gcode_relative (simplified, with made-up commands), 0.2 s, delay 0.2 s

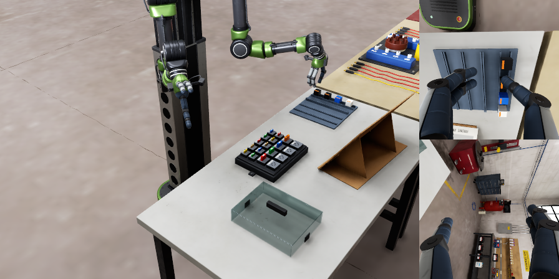R 504 -468 1259, 85 -49 -17, 15 -8 99, 126, tips 0 -75 146, 12 74 147, -12 74 147. L 371 476 933, 1 -6 -100, 1 100 -6, 42, tips 0 30 146, 12 -29 147, -12 -29 146. Base. Camera 1425 -1189 1966, -61 54 -58, 68 73 -4

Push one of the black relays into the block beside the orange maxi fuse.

T1 G91 G1 X0.0 Y0.3 Z0.1
T2 G91 G1 X-0.6 Y1.5 Z-8.1 A-0.2 B0.3 C0.2 S41.7
